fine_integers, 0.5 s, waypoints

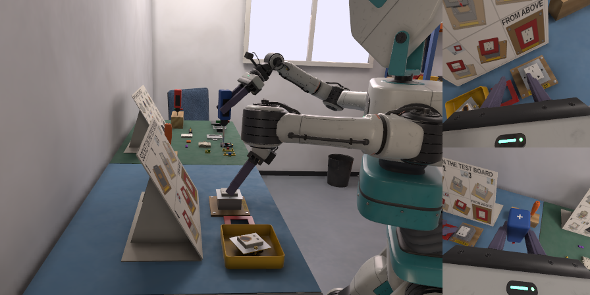R 630 -239 272, 61 41 -68, 56 -83 0, 42. L 487 51 91, 50 14 -85, 14 -99 -8, 58. Base. Camera 190 1054 507, 31 -91 -27, -94 -33 4
63036,-23859,27190,-25590,-7858,-11247,4175,48680,5124,9084,-29166,-1678,-8014,5797,0,0,0

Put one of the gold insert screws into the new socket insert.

62980,-23826,27294,-25598,-7857,-11261,3175,42780,14352,8030,-30075,5769,-3892,2197,-1,0,-1
